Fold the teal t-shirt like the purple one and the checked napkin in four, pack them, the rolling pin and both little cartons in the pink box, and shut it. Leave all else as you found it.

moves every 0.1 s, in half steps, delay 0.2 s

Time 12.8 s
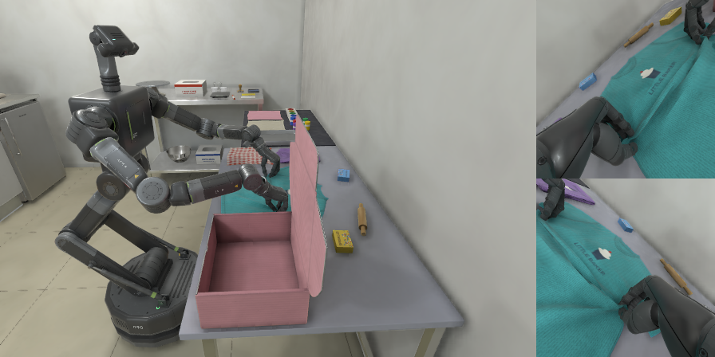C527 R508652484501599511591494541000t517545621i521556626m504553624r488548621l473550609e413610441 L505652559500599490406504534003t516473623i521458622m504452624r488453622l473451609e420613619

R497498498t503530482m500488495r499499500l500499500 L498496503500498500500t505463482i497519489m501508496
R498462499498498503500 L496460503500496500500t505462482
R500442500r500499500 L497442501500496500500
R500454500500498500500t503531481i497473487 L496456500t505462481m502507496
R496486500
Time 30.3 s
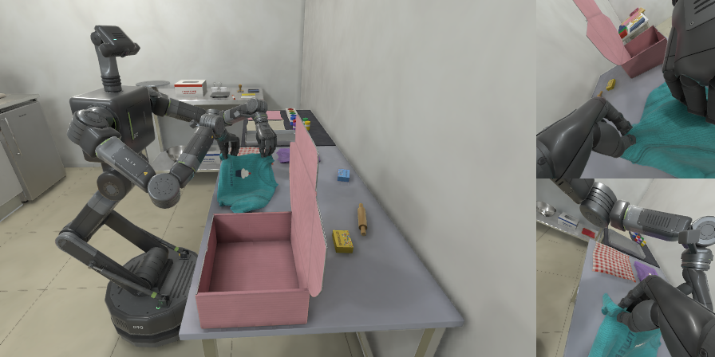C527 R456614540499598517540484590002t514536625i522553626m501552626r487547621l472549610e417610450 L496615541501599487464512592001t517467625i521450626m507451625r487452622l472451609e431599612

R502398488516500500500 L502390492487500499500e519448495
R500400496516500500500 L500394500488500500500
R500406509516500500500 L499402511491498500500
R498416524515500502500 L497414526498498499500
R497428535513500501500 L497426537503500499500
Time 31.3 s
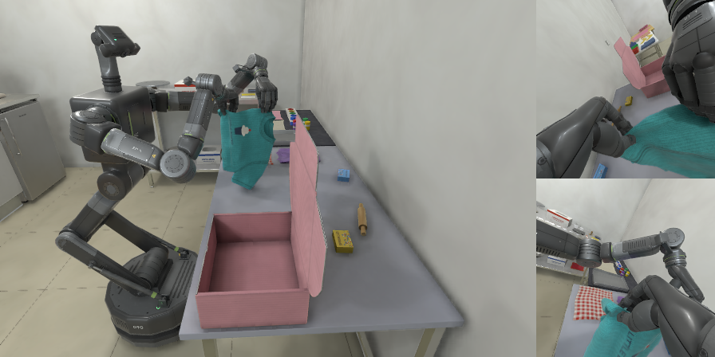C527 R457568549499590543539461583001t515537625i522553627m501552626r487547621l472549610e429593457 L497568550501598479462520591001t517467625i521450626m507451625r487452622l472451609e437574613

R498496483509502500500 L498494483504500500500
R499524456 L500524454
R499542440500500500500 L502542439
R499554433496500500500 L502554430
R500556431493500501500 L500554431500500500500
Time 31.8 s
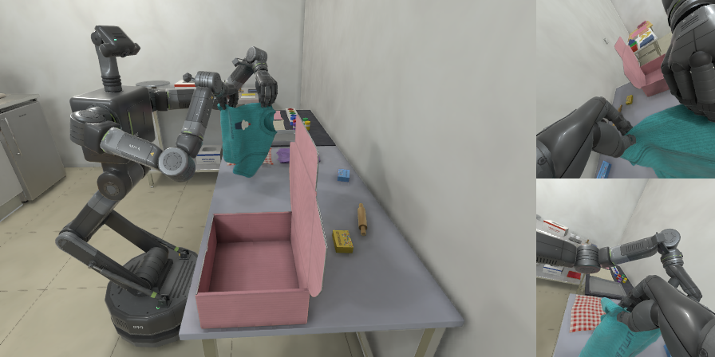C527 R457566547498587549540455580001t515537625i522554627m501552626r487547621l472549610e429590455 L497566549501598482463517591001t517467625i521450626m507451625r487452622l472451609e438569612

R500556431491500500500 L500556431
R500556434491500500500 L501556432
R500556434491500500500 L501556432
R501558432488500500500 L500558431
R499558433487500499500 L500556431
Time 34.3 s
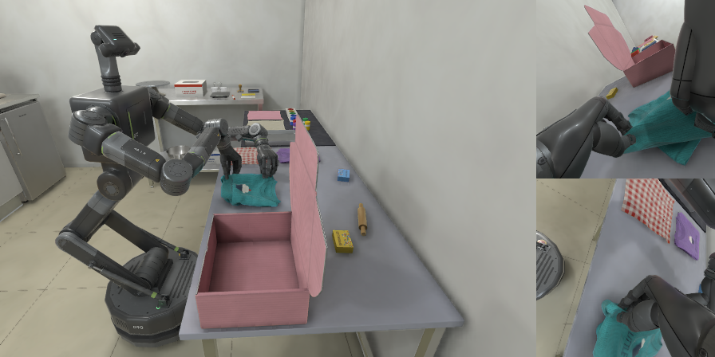C527 R458638530501587451539544580001t515536626i522553626m501551626r487547621l472549610e425603459 L497638531502593462463536586001t517466625i521449626m507451625r487452622l472451609e424614607

R495532554504500500500 L497530551504500500500
R494526543507500499500 L496524539504500500500
R497518530507500499500 L499518527e496496516
R497508517 L499508513503500499500e501494510
hold
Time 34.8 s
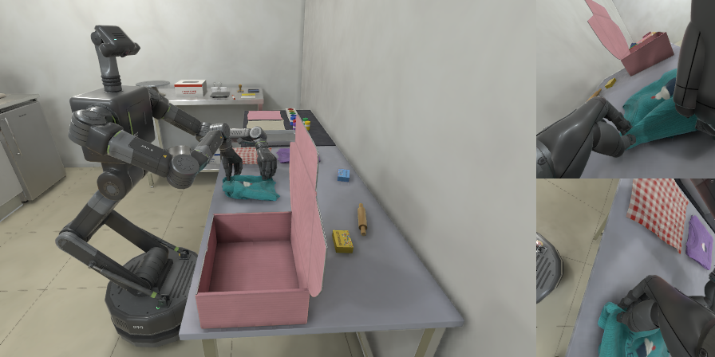C527 R457647544502586449539547579001t515536626i522552626m501551626r487546621l472549610e425606475 L497647545502594465462533587001t517466625i521449626m507451625r487452622l472451609e419617614

hold
L498496499
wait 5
Rm504487493
Rt505539480i497479490m503492495r500501500l499504500 Lt502464483i497519491m498508495r500496500l499496501
Rt502513494i499502499m502506498r500512501l497514501 Lt499487494i499499498m498493499r499487501l498486502
Rt500488498i499518500m501521500r498528502l499525501 Lt498511499i499481500m499479500r499478500l500478501
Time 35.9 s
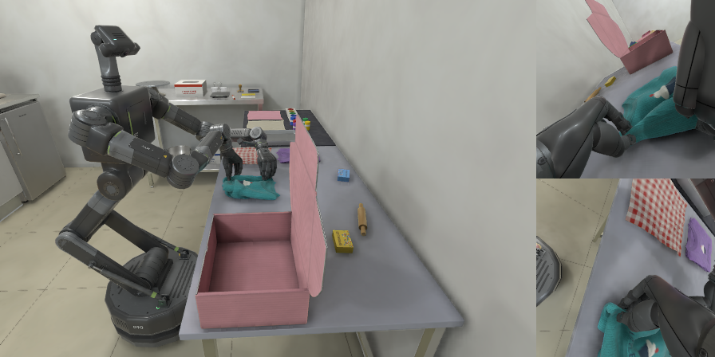C527 R457648545502587450539545580001t515536626i522552626m501551626r487546621l472549610e425606476 L497648546502594466463532587001t517466625i521449626m507451625r487452622l472451609e419616615

Rt500479499i499521500m501519500r500526501l501525500 Lt498519500i500478500m499476500r500478500l501476499
Rt500474500i499521498m502518500r501517499 Lt498523501i499478499m499480500r501487499l502485498
Rt500487501i500511499r501508499l502508498 Lt499512501i500488499m499490500r501491499l502492499
Rt500497500i500504499m501504500r501503499 Lt500503500i499496499m499497500l501496499
Rr500501500
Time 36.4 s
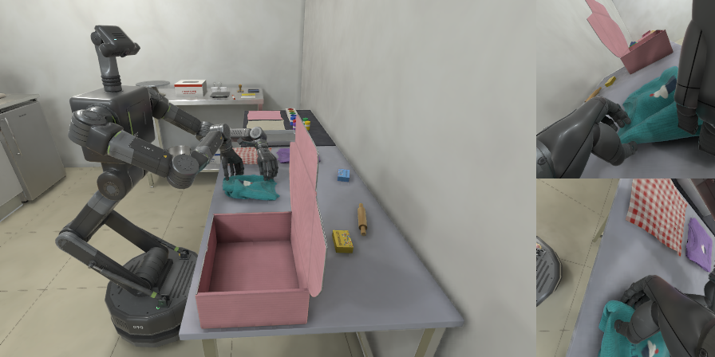C527 R457648545502587450539545580039t515519624i521574626m503573625r487575622l471577610e425606476 L497648547502594466463533587040t515481624i522426626m505425625r487428622l472424610e419616615

Ri500499500 Lt500498500m500501500
Rt500501500 Lt500499500
R497484501 L497484501
R497466505 L497466505
R499446506 L494446510500500500500
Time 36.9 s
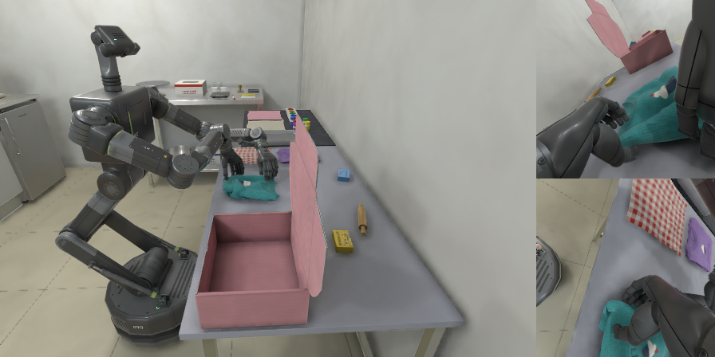C527 R457648545502587450539546580046t515516624i521577625m504577625r487578622l472580609e425606476 L497648546502594466463532587046t515484624i521422625m504423625r487423622l473420609e419616615

R500436500503502499500 L486436513501498503500
R505444466516516500500e511474451 L467444509504484509500
R513464423533534502500e494494391 L445466504507466516500
R518484393542546503500e467524362 L429486495510456519500
R518494389546548503500e441548371 L424494488511454522500
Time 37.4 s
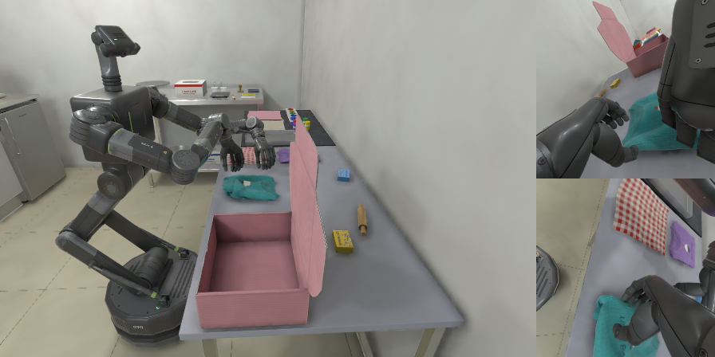C527 R458635542498590457546539580046t515516624i521577625m504577625r487578622l472580609e428601474 L492635550501595468454529584046t515484624i521422625m504423625r487423622l473420609e418613622

R518502407546548503500e429558394 L420502478510454524500
R516508431545548502500 L418508466510452524500
R512518450545548502500 L425518463510452524500
R511526460540544502500 L435524464509456521500
R507540472527530501500 L456536473506470515500
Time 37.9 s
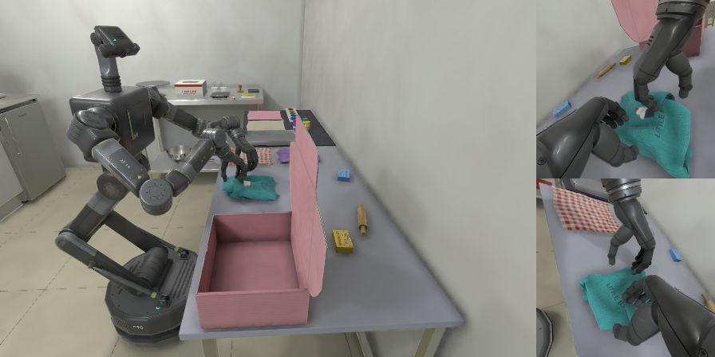C527 R462635520487599503578509562046t515516624i521577625m504577625r487578622l472580609e413612443 L471636544494597476419509558046t515484624i521422625m504423625r487423622l473420609e410616630

R503548486512512500500 L477546485
R502546497 L490546497
R500534500 L497534501500500500500
R497520501 L499520502
R497510501 L500508500
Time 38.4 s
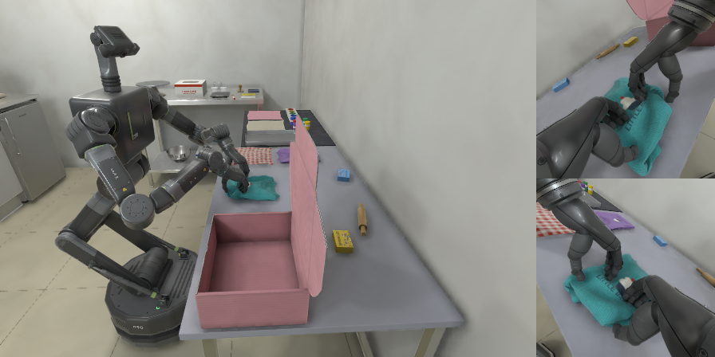C527 R464646516488597522588500548046t515516624i521577625m504577625r487577622l472580609e399621435 L463646540489597478410500543046t515484624i521422625m504423625r487423622l473420609e407623625

hold
R497502501 L497502501r500499500
R497504501i501500500
L499502502
R498504499m499500500r500501500 L500502500
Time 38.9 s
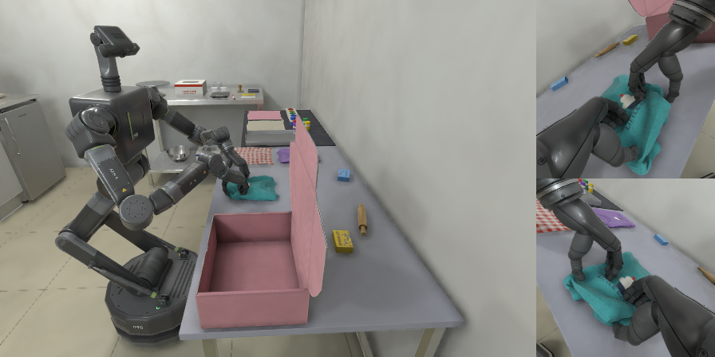C527 R464649516489597522588499548046t515516624i521577625m504577625r487577622l472580609e398622436 L463649540490597478410500543046t515483624i521422625m504423625r488422621l473420609e406624625

Lm500499500
R498504499 L498502499
Rm500501500 L499504502
Li501501501
L500500500
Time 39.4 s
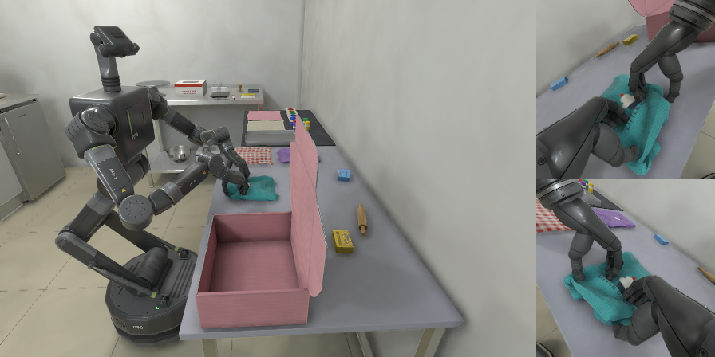C527 R464649516489597522588499548046t515516624i521577625m504577625r487578621l472580609e398622436 L463649540490597478410500543046t515483624i521422625m504423625r488422621l473420609e405624625

hold
R499500502i499500501 L500498500
R499498502
L497496501
R498498499m500501501
L500496500i499500499r499500501
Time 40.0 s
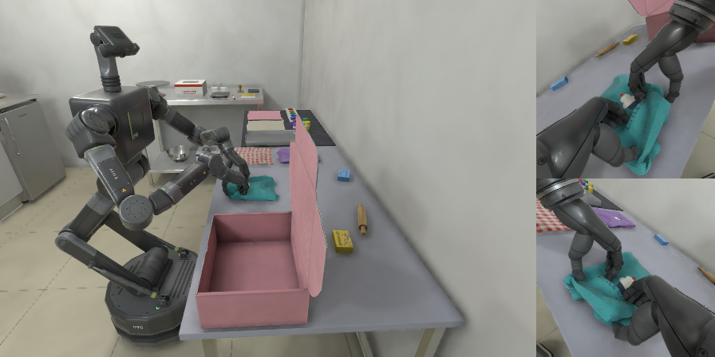C527 R464649516489597522588499548046t515516624i521577626m504577625r487578621l472580609e398622436 L463649540490597478410500543045t515483624i521423626m504423625r488422621l473420609e405624625

R498496499i500500499 L500496500m499500500
R499494502 L500494500
R502466501i501500499 L501466503
R505428498m499500500 L504428509
R514408496497502498500 L510410526504498497500m501500500r501500499
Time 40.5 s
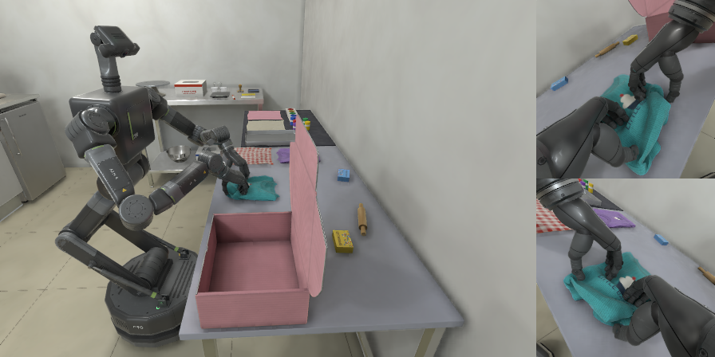C527 R464648516489597521588500548046t515516624i521577625m504578626r487578621l472580609e399622436 L463648540490597478410500543046t515483624i521423625m503423625r487422622l473420609e406624625

R518414496494504494500m500499499 L516414550507494495500
R524422495492506493500 L522420567508492493500
R524424493490506492500m501500500 L524424575508494493500
R527426492490506492500 L523428577508494493500
R528428491491508491500 L523428577510494494500
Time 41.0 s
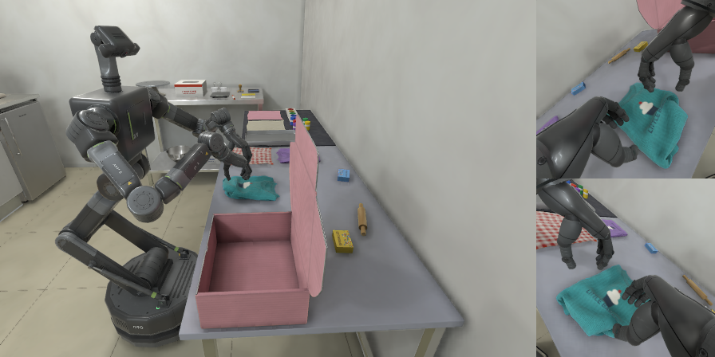C527 R468628514492598518589499545046t515516624i521577625m504577625r487578622l472580609e408614437 L467628550494598482408501539046t515483624i520423625m504423625r488422621l473420609e412615630

R523438492493506492500 L520438564508494493500
R516452493496504495500 L515452547507496495500
R509472496497502498500 L506472526504498497500
L501488510
R498498499
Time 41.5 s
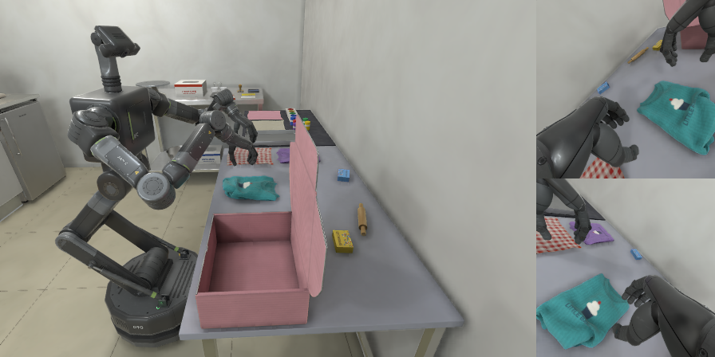C527 R475611512499599511591496541046t515516624i521577625m504577625r487578622l472580609e416604440 L474611568500599489406504535046t515483624i520423625m504423625r488422621l473420609e413604639

hold
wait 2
R497498498
R495498497 L497498496
hold
hold
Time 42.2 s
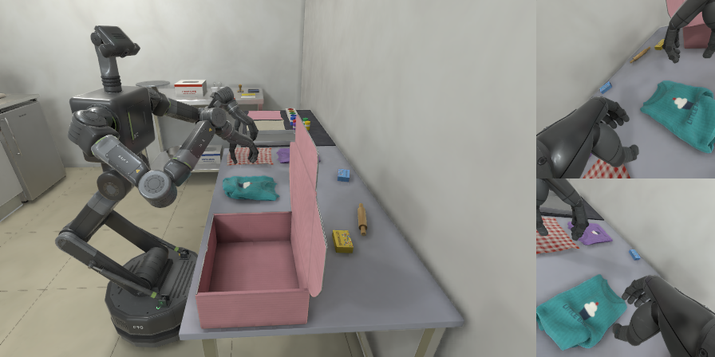C527 R476610512500599511591496540046t515516624i521577625m504577625r487578622l472580609e417603440 L474610570500599489406504534046t515483624i520423625m504423625r488422621l473420609e413603639

hold
B500501500
B498508502
B494521505
B490534509
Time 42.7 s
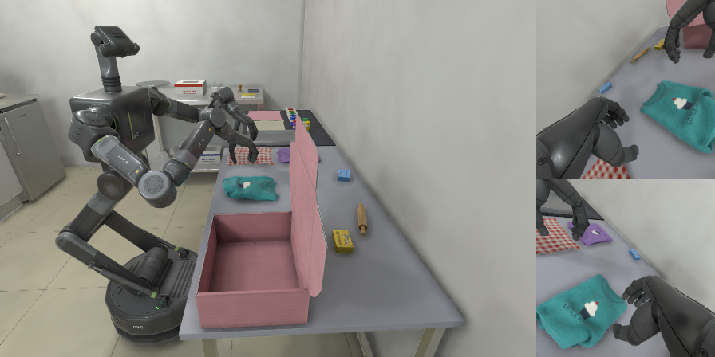C527 R475610512500599511591496540046t515516624i521577625m504577625r487578622l472580609e417603440 L474610570500599489406504534046t515483624i520423625m504423625r488422621l473420609e413603639

B487544511
B485551513
B483556514
B483558515
B484556515
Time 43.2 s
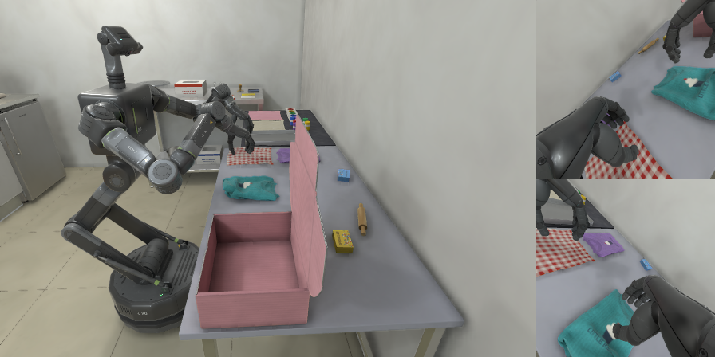C527 R471610539499599511590496544046t515516624i521577625m504577625r487578622l472580609e415603461 L467610597501599489405504531046t515483624i520423625m504423625r488422621l473420609e404603661

B485551513
B487543511
B490534508
B494521506
B498508502
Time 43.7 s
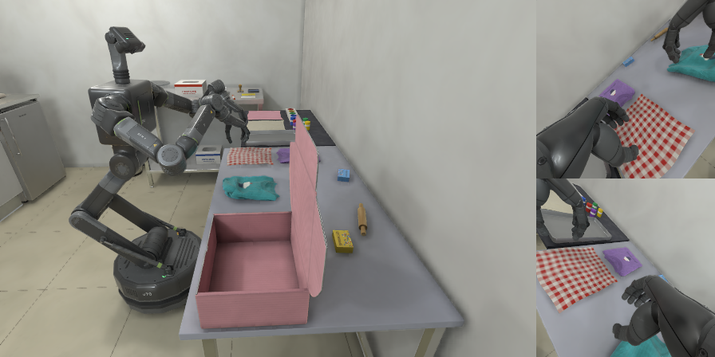C527 R463610573499599510588496548046t515516624i521577625m504577625r487578622l472580609e411603493 L457610630501599489404504526046t515483624i520423625m504423625r488422621l473420609e391603691

hold
hold
hold
hold
hold
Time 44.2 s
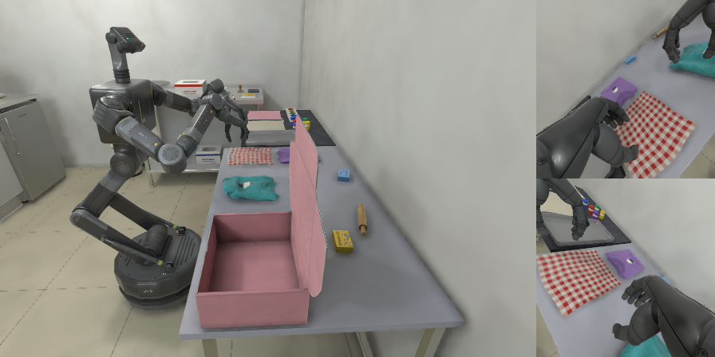C527 R463610575498599511587496549046t515516624i521577625m504577625r487578622l472580609e410603499 L456610632501599490403504526046t515483624i520423625m504423625r488422621l473420609e389603697

hold
hold
hold
hold
R505512516500502500500 L510512508500502500500
